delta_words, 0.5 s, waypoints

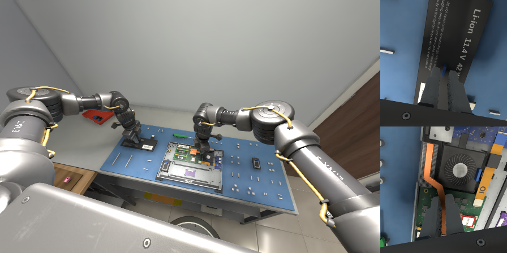R 64 640 385, 1 100 0, 22 -1 -98, 8. L -324 635 462, 0 100 0, 20 0 98, 13. Base. Head 14 48. Camera 692, 0 74 67, 100 0 0

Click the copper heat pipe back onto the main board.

R down 2 tipaway 0 close 8 L right 0 E499500
